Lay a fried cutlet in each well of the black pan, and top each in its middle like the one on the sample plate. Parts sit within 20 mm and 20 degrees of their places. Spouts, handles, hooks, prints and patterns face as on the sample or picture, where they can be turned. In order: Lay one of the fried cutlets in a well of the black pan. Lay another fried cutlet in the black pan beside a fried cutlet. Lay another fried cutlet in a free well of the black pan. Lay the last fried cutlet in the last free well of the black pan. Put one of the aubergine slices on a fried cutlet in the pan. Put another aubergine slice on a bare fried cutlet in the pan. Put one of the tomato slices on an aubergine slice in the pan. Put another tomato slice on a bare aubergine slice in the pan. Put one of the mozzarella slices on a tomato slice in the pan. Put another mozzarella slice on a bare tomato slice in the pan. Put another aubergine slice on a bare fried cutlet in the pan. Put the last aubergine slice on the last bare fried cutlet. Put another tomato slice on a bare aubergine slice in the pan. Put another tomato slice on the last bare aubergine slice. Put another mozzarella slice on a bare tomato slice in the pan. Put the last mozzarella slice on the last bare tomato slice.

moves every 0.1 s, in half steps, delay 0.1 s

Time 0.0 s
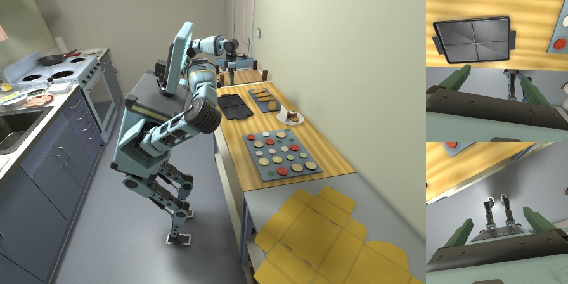C538 R480629479500600500498500400110e485589403 L521638589501600501498501400110e452593620

hold
B500501499
B500505496
B500510491
B499516487
B499521483
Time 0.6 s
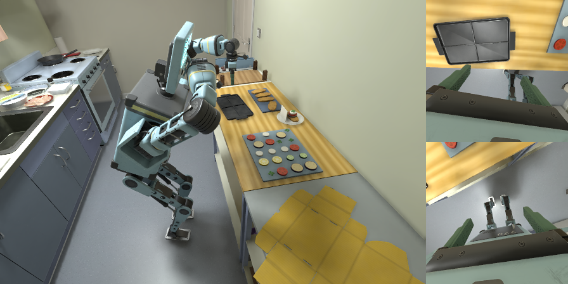C538 R480629480500600500496500400110e483589405 L523638589501600501496501400110e455593622

B499525479
B499528476
B499531474
B499533472
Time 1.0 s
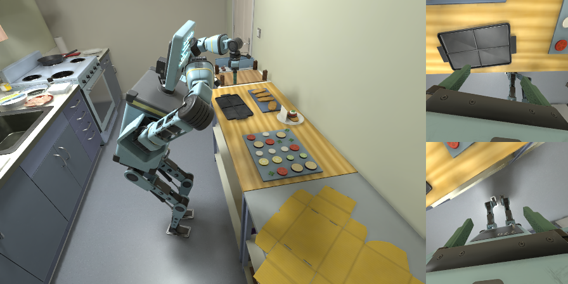C538 R479629487500600500490500401110e477589412 L529638593501600501490501401110e464593631

B499535471
B500536469
B500536469
B499536470
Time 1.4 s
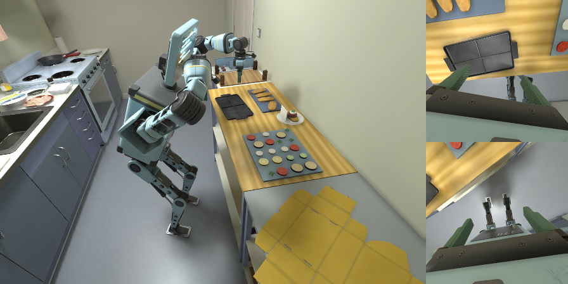C538 R478629496500600500481500402110e469589421 L539638597501600500481501402110e477593641

B499534471
B499532472
B499530475
B499527478
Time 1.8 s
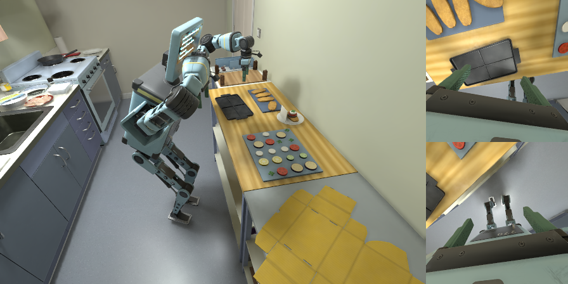C538 R479629505500600500472500404110e463589431 L548638600501600500472501404110e490593649

B500523481
B500518484
B499513488
B499508493
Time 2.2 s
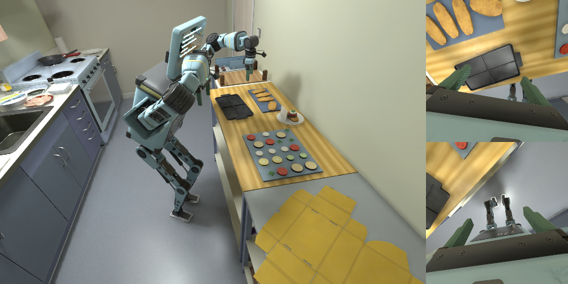C538 R480629510500600500467500405110e461589436 L553638601501600500467500406110e496593652

B500504497
hold
hold
hold
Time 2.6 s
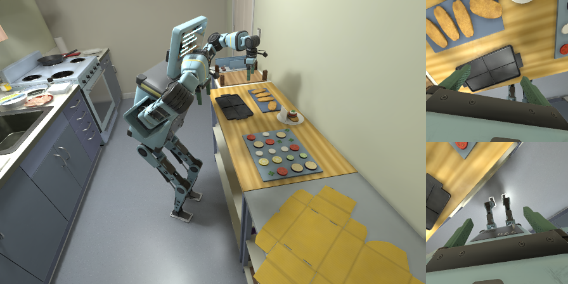C538 R480629511500600500466500406110e460589437 L555638601501600500466501406110e498593653

hold
hold
hold
hold
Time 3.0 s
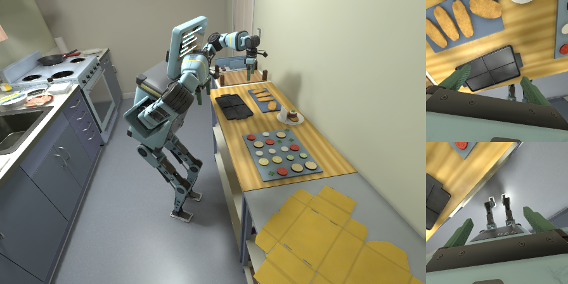C538 R480629511500600500466500406110e460589437 L554638601501600500466501406110e498593653

L512514502500510500467
L525530504500522500500
L536538505500530500500
L538540505500534500500
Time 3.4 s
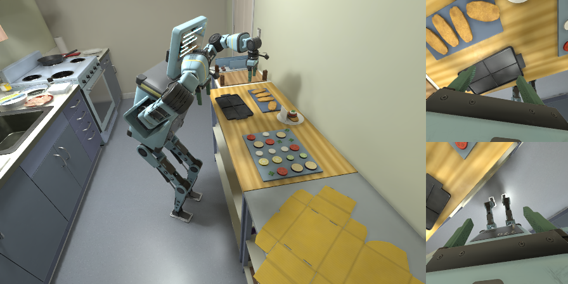C538 R480629511500600500466500406110e460589437 L559643602500600500453501412077e501595652

L538542505500536500500
L538544505500536500500
L538542505498536499500
L538542505498536499500
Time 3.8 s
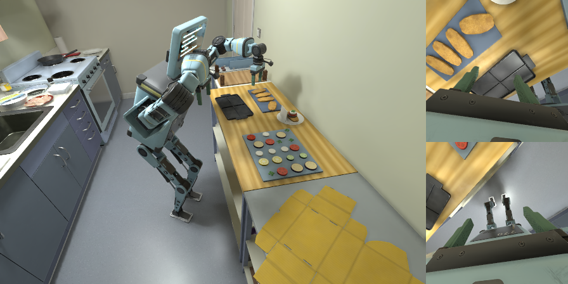C538 R480629511500600500466500406110e460589437 L568653603500600500431500428077e507599650

L537542506500536500500
L537544506501536498500
L538544505499536497500
L538542505500534500500
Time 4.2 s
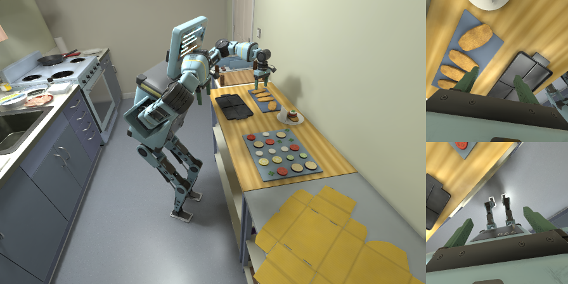C538 R480629511500600500466500406110e460589437 L576662604500600500413500450077e512603647

L538542505500534500500
L538542505500536500500
L540542505498536499500
L538542505498536499500
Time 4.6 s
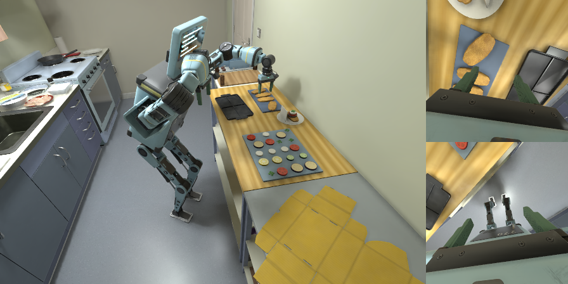C538 R480629511500600500466500406110e460589437 L585672605500600500403500475077e518608642

L537544506501536498500
L537544506501536498500
L537544504498536499500
L534546504498536499500
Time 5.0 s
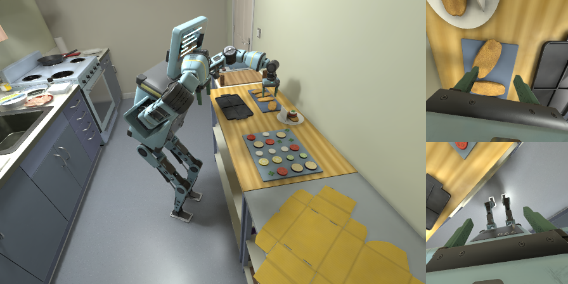C538 R480629511500600500466500406110e460589437 L593681607500600500400500502077e523614637

L534546504501536498500
L529544504501534498500
L520538501500524500500
L511528501500514500500
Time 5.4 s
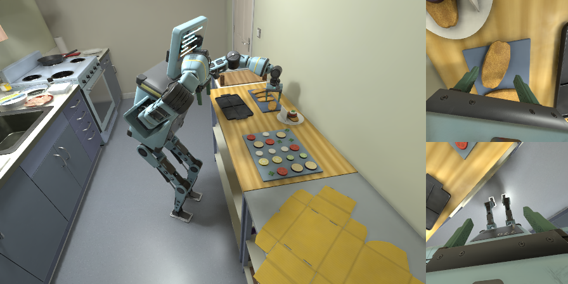C538 R480629511500600500466500406110e460589437 L599691608500600500403499526077e527620631

L504516500
hold
hold
hold
L500502500500500500495
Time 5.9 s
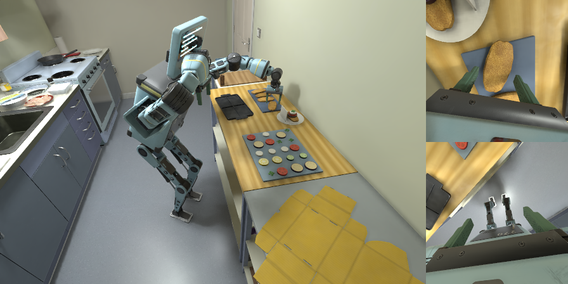C538 R480629511500600500466500406110e460589437 L599693608500600500404500529077e528622631

L501504498
L503508499
L503510499
L500512500
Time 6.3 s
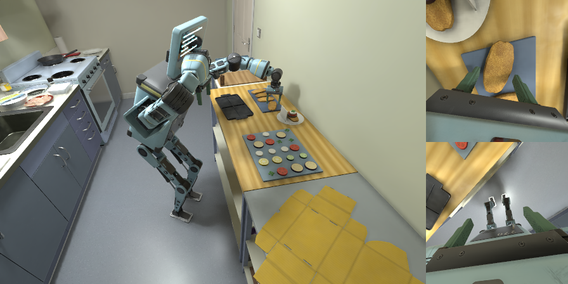C538 R480629511500600500466500406110e460589437 L600694607500600500404500529072e528623630

L498512499
L499512502
L500512500
L500512500
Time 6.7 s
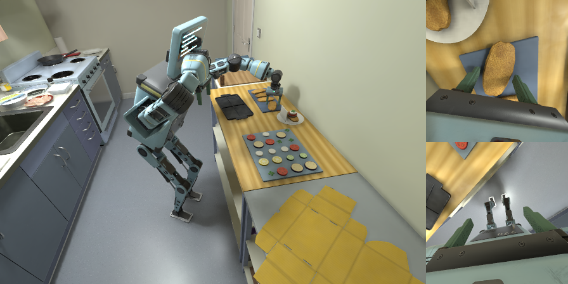C538 R480629511500600500466500406110e460589437 L600697607500600500404500529072e528624630

L500510500
L500510500
L500512500
L500512500
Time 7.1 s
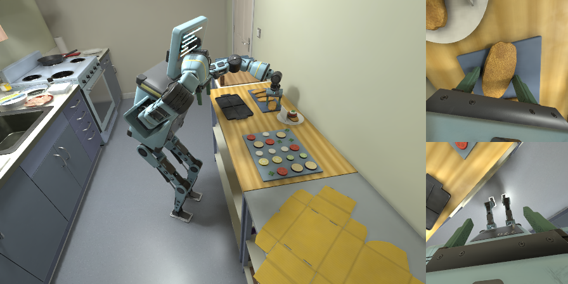C538 R480629511500600500466500406110e460589437 L600699607500600500404500529072e529625630

L500510500
L500500500
hold
hold
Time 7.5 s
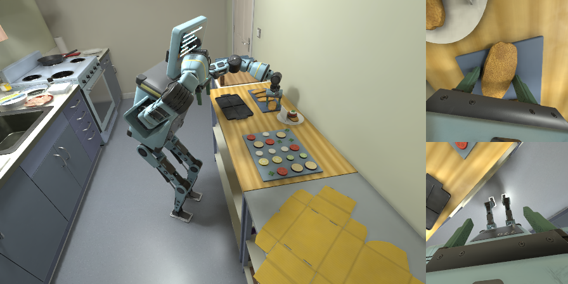C538 R480629511500600500466500406110e460589437 L600700607500600500404500529072e529625630

hold
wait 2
L500498500498500499497
L500496500498502499500
L500496500
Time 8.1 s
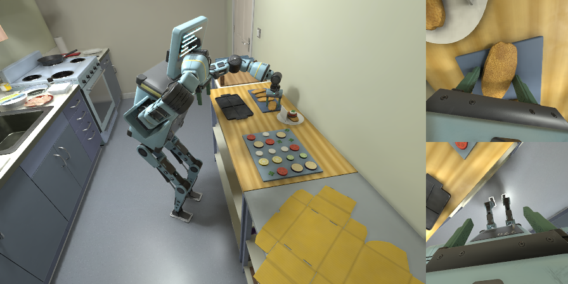C538 R480629511500600500466500406110e460589437 L600700607500600500404500529069e529625630

L501498498500500500497
hold
L500500500500500500497
hold
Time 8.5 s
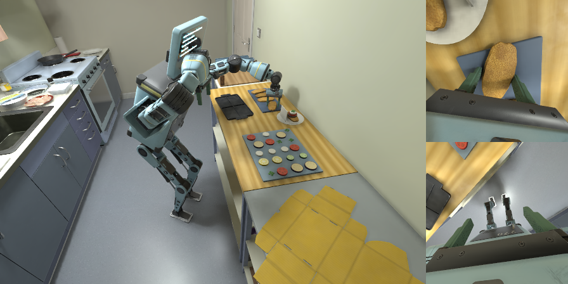C538 R480629511500600500466500406110e460589437 L600699607500600500404500529063e529625630

L500500500500500500497
hold
hold
L497478501
L489458499500498500500
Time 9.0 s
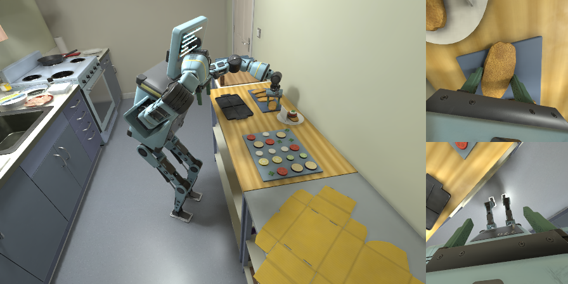C538 R480629511500600500466500406110e460589437 L599699607500600500404500529061e528624631

L458458494500490500500
L424470489502484501500
L405480488502480501500
L395490485500480500500
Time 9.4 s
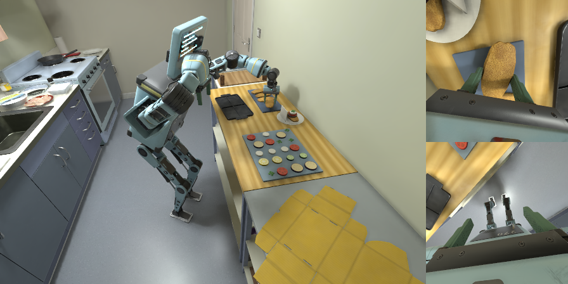C538 R480629511500600500466500406110e460589437 L588691606500600500402500521061e521616642

L390498485499480502500
L390498485499478502500
L392498486499478502500
L390500485501478503500
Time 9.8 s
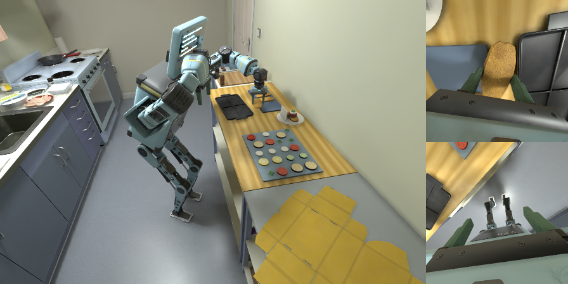C538 R480629511500600500466500406110e460589437 L565690602501600500400501505061e510614655

L390500485502478501500
L390500485502478501500
L392502486499478502500e465526536
L394506487499478502500e470532531
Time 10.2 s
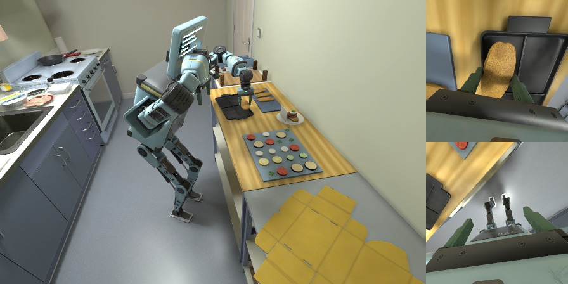C538 R480629511500600500466500406110e460590437 L541690598501600500401501489061e502618664

L406512489501482503500e479526523
L424518489501484503500
L450524492499488502500
L475524496
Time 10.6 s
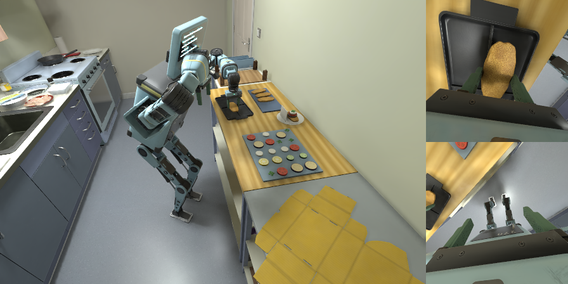C538 R480629511500600500466500406110e460590437 L522694596500600500403500475061e498623668

L489516499
hold
L500500500
hold
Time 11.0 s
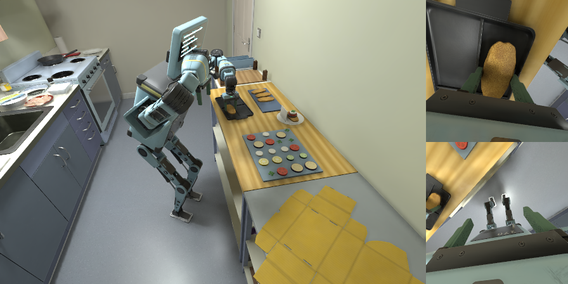C538 R480629511500600500466500406110e460590437 L520697596500600499403500474061e498623668

hold
L500500496
L500502491
L501504489
L501504489
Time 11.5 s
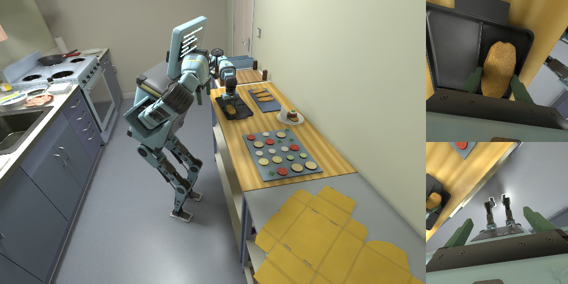C538 R480629511500600500466500406110e460590437 L520697594500600499403500474061e500622667

L501502489
L500504491
L500508496
L500510500
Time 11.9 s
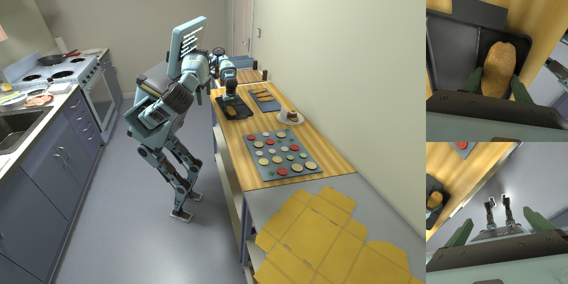C538 R480629511500600500466500406110e460590437 L520698592500600499403500474061e503620664

L499510502
L500510500
L500510500
L500510500
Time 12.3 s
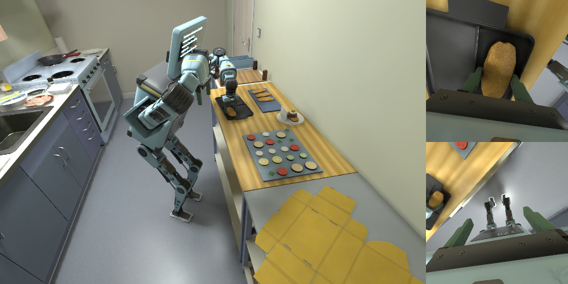C538 R480629511500600500466500406110e460590437 L520701592500600499403500474061e503620663

L500510500
L500498500
L500498500
hold
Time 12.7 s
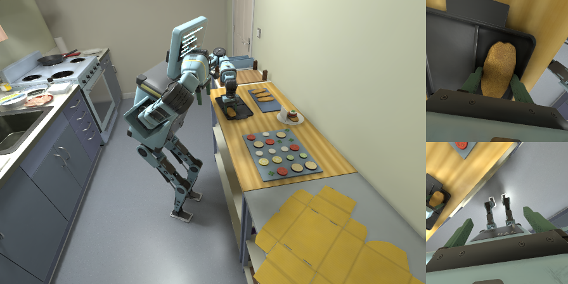C538 R480629511500600500466500406110e460590437 L520701592500600499403500474061e503620663

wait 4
L500498500
hold
hold
hold
L500500500502498501506
L500498500
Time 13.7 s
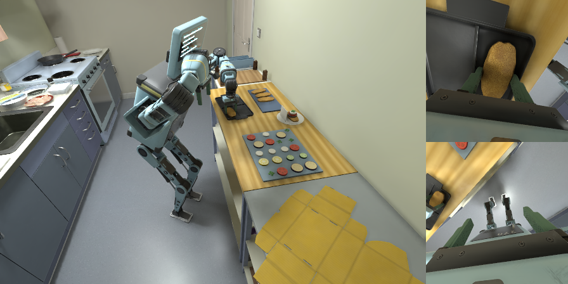C538 R480629511500600500466500406110e460590437 L520701592500600500403500474061e504620663

L500498500501500498500
hold
L500500500
L500498500
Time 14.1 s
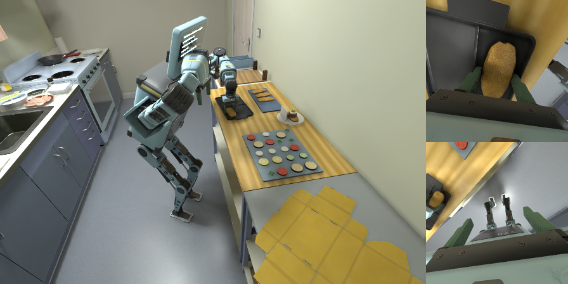C538 R480629511500600500466500406110e460590437 L520701592501600500404501474067e504619663

L500486500
L500468500499498502500
L514460508500490500500
L537462520500476500500
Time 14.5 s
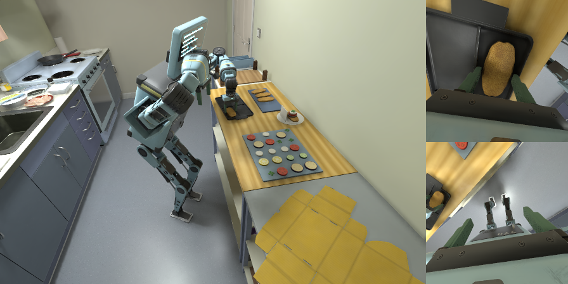C538 R480629511500600500466500406110e460590437 L521696593500600500404500472067e501619664

L554470531500466500500
L561480535500462500500
L564490537500462500500
L566496537502462501500
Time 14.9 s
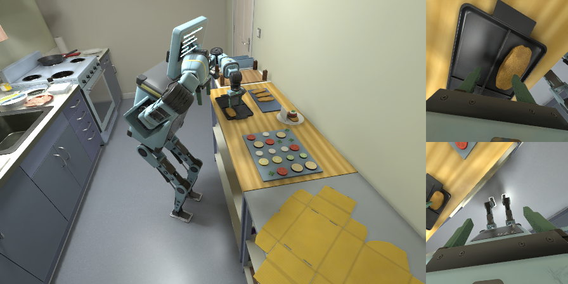C538 R480629511500600500466500406110e460590437 L532690599500600500414500449067e498621667

L566498537502462501500
L567500536501464498500
L567500536501464498500
L566500537501462498500
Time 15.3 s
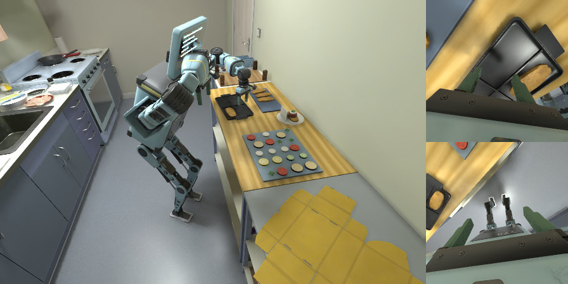C538 R480629511500600500466500406110e460590437 L547690608500600500432500427067e500619666

L566500537500462500500
L564500537500464500500e516496486
L565500535501464498500
L567500536501464498500
